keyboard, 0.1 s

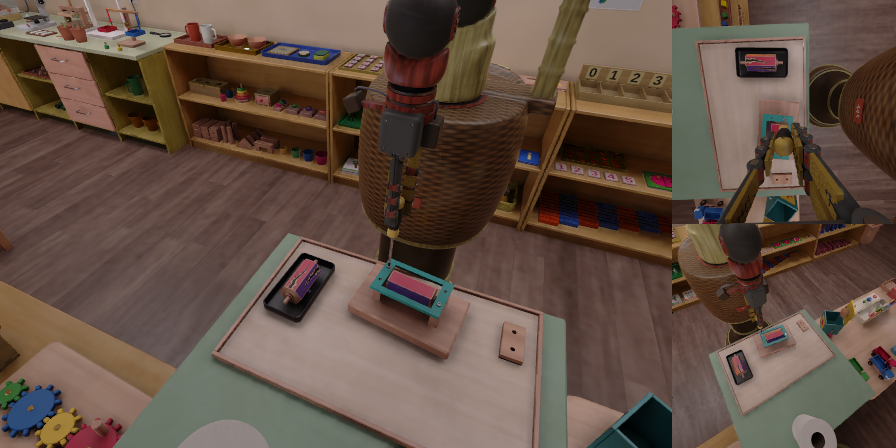R 96 379 481, -1 100 1, 41 0 91, 24. Camera 1312, 0 65 76, 100 0 0

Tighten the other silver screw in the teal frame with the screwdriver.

> e12 x9
